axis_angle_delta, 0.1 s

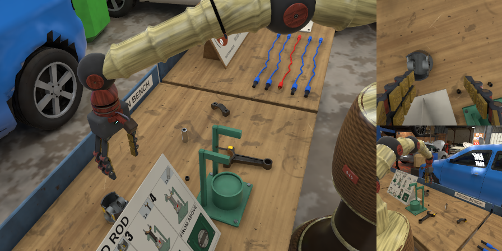R 840 -171 183, 0 0 -100, -82 -57 0, 82. Base. Camera 817 470 814, -20 -73 -65, -95 30 -5

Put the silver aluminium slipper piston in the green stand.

position: 0.0 0.0 0.0
base: 1.9 0.8 0.0
